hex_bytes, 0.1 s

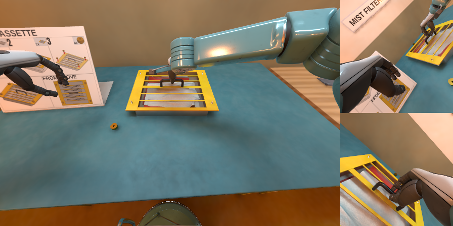R 11 294 444, -3 97 23, -3 -23 97, 6, tips 16 37 124, 23 58 126, 3 58 125. L -329 205 272, 7 97 25, -25 26 -93, 26, tips 15 -26 124, 22 -67 125, 4 -68 125. Base. Head 0 50. Camera 377, 0 77 64, 100 0 0

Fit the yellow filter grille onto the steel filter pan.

7E67657DC80C8067F3FFF800800800800800800800800800800800800800800800B8E800800800800800800800800800800800800800800
